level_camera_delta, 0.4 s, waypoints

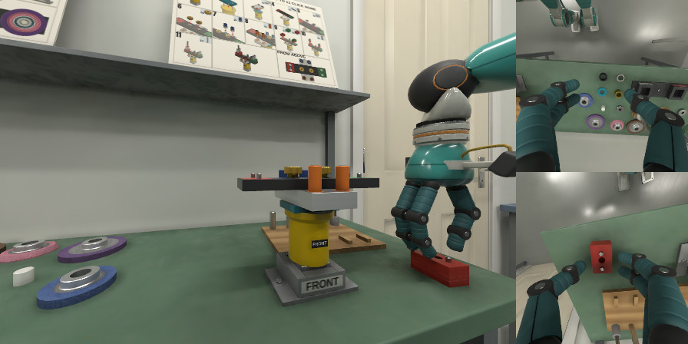R 275 107 263, 0 100 1, -99 0 -14, 46, tips 0 -32 146, 12 31 147, -12 31 147. L -268 -74 55, 1 100 1, -96 1 -27, 64, tips 0 41 145, 12 -40 147, -12 -40 147. Base. Head -18 0. Camera 159, 0 0 100, 100 0 0

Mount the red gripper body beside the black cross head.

R499526501500499500501t500500500i500500500m500501500 L500500500t500500500i500501500m500501500 B500500500 E500500
